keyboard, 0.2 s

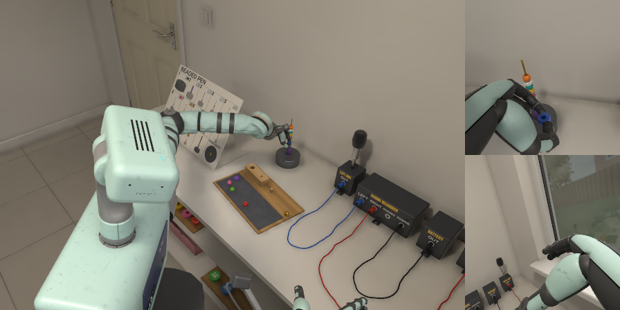R 151 543 331, 45 44 78, 90 -21 -39, 81, tips 13 -10 103, 18 89 104, 3 90 105. L 210 828 1121, 56 82 -10, -17 -1 -99, 6, tips 15 -25 91, 15 -49 92, 6 -38 54. Base. Camera 981, 0 62 79, 100 0 0

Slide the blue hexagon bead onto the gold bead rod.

L> a2 r25 w35 q6 x6
